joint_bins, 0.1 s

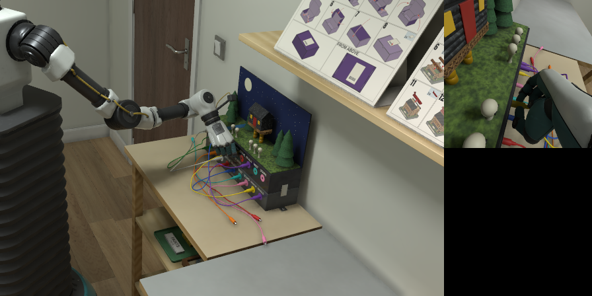R joints 30 30 53 -17 -85 124, 448 -628 100, 28 -24 -93, -65 -76 0, 0, tips 14 37 106, 19 56 108, 7 45 63, -10 43 56, -22 41 51. Torso joints 424. Base. Camera -1147 -1363 1067, 79 39 -47, 48 -88 8

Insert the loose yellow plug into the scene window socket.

126 128 131 129 126 128 2 126 120 135 126 136 136 128 128 128 128 128 128 128 128 128 128 128 128 128
